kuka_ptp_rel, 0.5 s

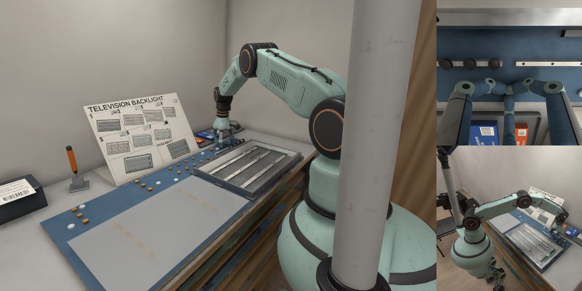R joints 30 61 56 4 57 -92, 556 -342 16, 0 0 -100, 51 86 0, 11, tips 0 -13 132, 12 7 132, -11 7 131. Torso joints 287. Base. Camera -83 498 440, 58 -73 -37, -78 -62 1

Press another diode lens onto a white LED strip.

PTP_REL {A1 3.57, A2 -10.24, A3 16.62, A4 0.82, A5 -6.11, A6 -4.43}
GRIP(0.0)
SET_index({index_x -2.0, index_y -0.9, index_z -1.3})
SET_middle({middle_x 1.1, middle_y -1.0, middle_z -0.5})
